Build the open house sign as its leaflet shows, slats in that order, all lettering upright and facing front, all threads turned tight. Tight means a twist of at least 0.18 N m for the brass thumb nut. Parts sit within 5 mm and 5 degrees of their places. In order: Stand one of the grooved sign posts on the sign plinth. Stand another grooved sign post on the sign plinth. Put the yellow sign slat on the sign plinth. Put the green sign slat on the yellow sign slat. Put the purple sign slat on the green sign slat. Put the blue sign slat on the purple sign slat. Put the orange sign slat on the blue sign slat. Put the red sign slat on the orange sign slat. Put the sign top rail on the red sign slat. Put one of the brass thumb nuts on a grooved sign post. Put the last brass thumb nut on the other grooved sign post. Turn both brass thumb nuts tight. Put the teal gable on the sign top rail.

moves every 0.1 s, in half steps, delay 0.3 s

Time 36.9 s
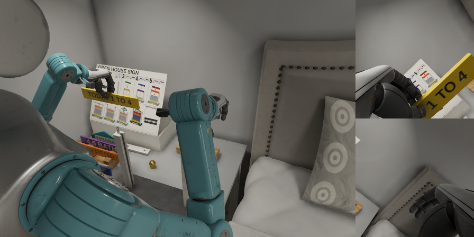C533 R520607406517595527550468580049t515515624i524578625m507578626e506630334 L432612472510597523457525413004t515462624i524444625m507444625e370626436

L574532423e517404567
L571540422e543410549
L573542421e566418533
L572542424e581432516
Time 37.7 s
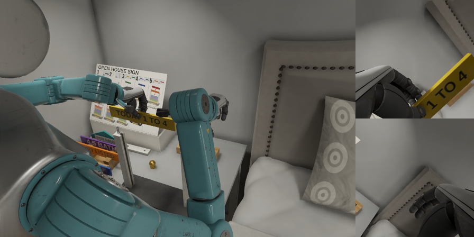C533 R520607406517595527550468580049t515515624i524578625m507578626e506630334 L463620442510597523458525413004t515462624i524444625m507444625e389598453

hold
hold
L500516500
L500532500498500501500
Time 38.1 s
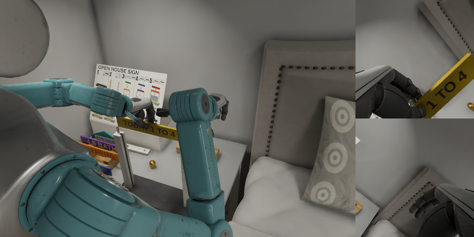C533 R520607406517595527550468580049t515515624i524578625m507578626e506630334 L467626437510597522458525413004t515462624i524444625m507444625e397599450

L500538500
L500536500
L500532500
L500526500
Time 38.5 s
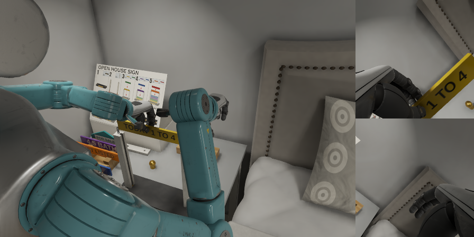C533 R520607406517595527550468580049t515515624i524578625m507578626e506630334 L467630437510597522457524413004t515462624i524444625m507444625e396601450

L500514500
L500504500
hold
hold
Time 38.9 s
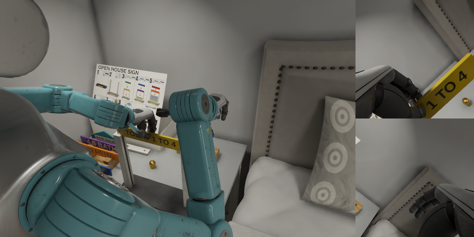C533 R520607406517595527550468580049t515515624i524578625m507578626e506630334 L467636437510597522457524413004t515462624i524444625m507444625e394604449

L500540500
L500580500e485528489
L499598498e483534485
L500596500e485534485
L500598500e488536481
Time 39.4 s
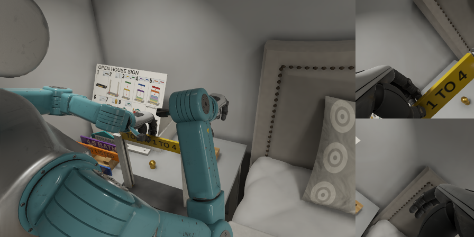C533 R520607406517595527550468580049t515515624i524578625m507578626e506630334 L467642437509597521457523413004t515462624i524444625m507444625e393606448

L500598500t502487495i499505498m499507496e489534479
L499596498e492534477
L499596498e496534476
L499598498e500532474
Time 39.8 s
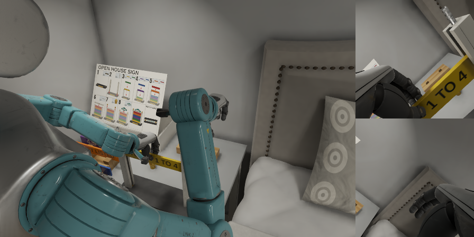C533 R520607406517595527550468580049t515515624i524578625m507578626e506630334 L468663437509597522457523413004t515462624i524444625m507444625e391613445

L500596500
L500596500
L499592498
L499572498
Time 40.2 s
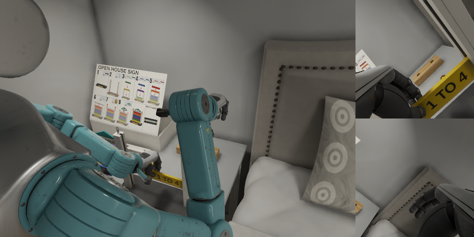C533 R520607406517595527550468580049t515515624i524578625m507578626e506630334 L467686437509597522457523413004t515463624i524444624m507444625e391622437

L500550500t501490497i499503499m499505498e508512483
L500524500t500497499i500501499m500502499e507502495
Lt500501500i500499500m500499500e502498499
L499502498498500501500t500501500i500499500
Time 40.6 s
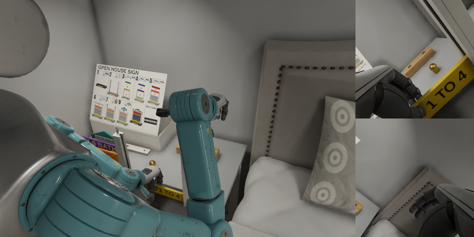C533 R520607406517595527550468580049t515515624i524578625m507578626e506630334 L467702437509597522457524413004t515463624i523444624m506444625e392627431

L500502500t500502500i500498500m500498500
hold
hold
hold
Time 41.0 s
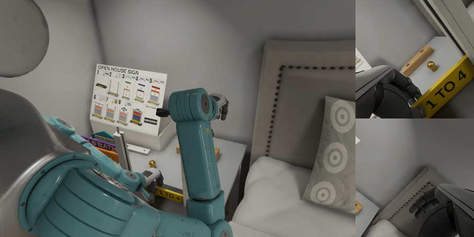C533 R520607406517595527550468580049t515515624i524578625m507578626e506630334 L467703437509597521457523413008t515465624i524441625m506442625e393627431

Lt500501500m500499500
Li500499501m500498500
Lt500501500
Lt500501500
hold
L500474500
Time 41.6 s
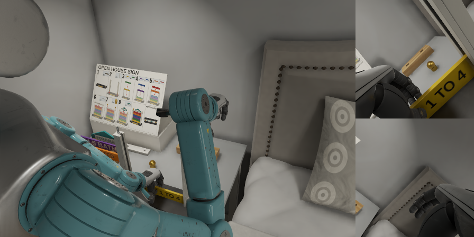C533 R520607406517595527550468580049t515515624i524578625m507578626e506630334 L467703437509597521457523413011t515466624i524440625m507440625e393627431

L500430500
L500396500i500499500e485466541
L500386500e490460543
L500386500e495460539
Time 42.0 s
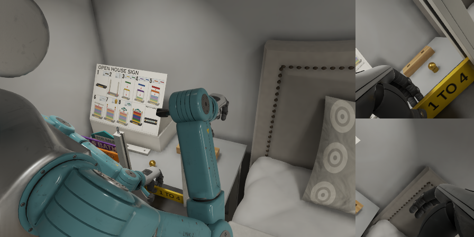C533 R520607406517595527550468580049t515515624i524578625m507578626e506630334 L467699437509597521457523413012t515467624i524440625m507439625e392627432

L501386502e499462533
L501386502e504460529
L502386499e509460527
L499388507e507458527
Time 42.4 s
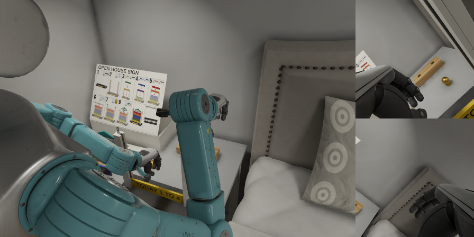C533 R520607406517595527550468580049t515515624i524578625m507578626e506630334 L467672437510597521457523413013t515467624i524439625m507439625e390617442

L494394522e497456529
L485418547502500499500e476454532
L474458578
L466490599502500499500
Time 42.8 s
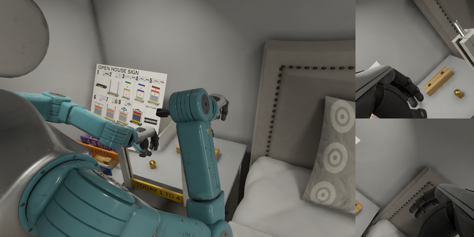C533 R520607406517595527550468580049t515515624i524578625m507578626e506630334 L467649439510597521457523413013t515467624i524439625m507439625e390608448

L464508609502500499500
L460516606502500499500e426474514
L456520601502500499500e428476509
L442528588504500498500e425484501
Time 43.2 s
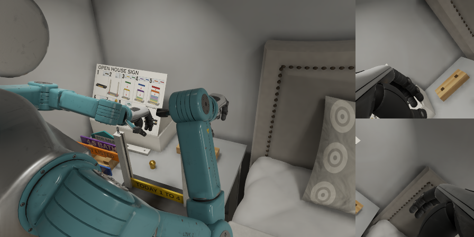C533 R520607406517595527550468580049t515515624i524578625m507578626e506630334 L462643455510597522457524413013t515467624i524439625m507439625e381603452

L424540567e417490494
L412550537504500498500e413494485
L406554509e415496479
L403558491503500497500e420494475
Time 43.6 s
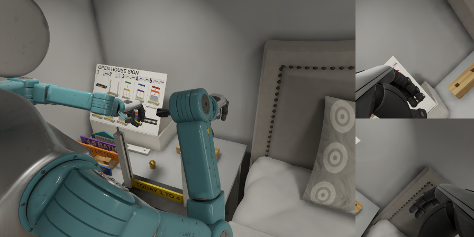C533 R520607406517595527550468580049t515515624i524578625m507578626e506630334 L451649475511597524457526413013t515467624i524439625m507439625e365598454

L402560485e425496471
L403558482502498499500e431492471
L405560480502498499500
L405560480
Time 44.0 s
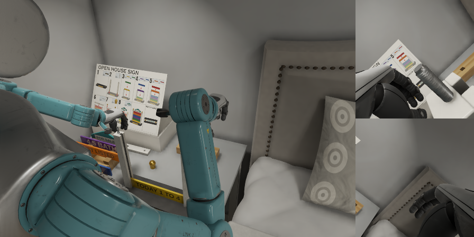C533 R520607406517595527550468580049t515515624i524578625m507578626e506630334 L431660477512596526458528414013t515467624i524439625m507439625e347597450

L403560480502500499500
L403558482504500498500
L403558482
L403558482502500499500
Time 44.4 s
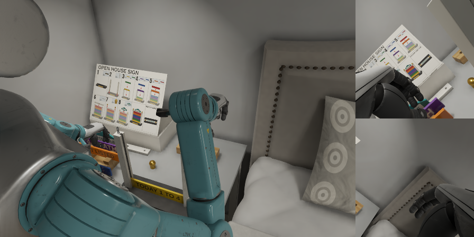C533 R520607406517595527550468580049t515515624i524578625m507578626e506630334 L408674472513595527459530414013t515467624i524439625m507439625e331594442

L403560480502500499500
L414564482
L432568488
L457572492e518542497
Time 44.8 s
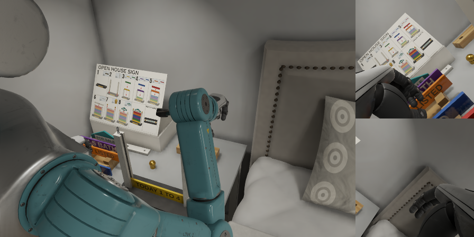C533 R520607406517595527550468580049t515515624i524578625m507578626e506630334 L390685469514595529459532415013t515467624i524439625m507439625e326593438

L481574495502498499500
L497556499
L499528498500500500500
hold
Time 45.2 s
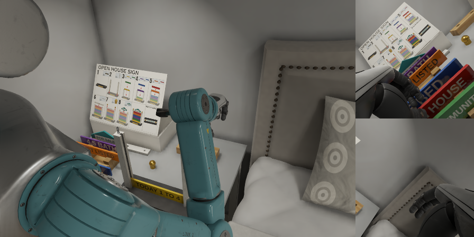C533 R520607406517595527550468580049t515515624i524578625m507578626e506630334 L377700466514595529459533415013t515467624i524439625m507439625e325598436

L500500500
hold
L501502502
L503510501
L502518499
L500522500
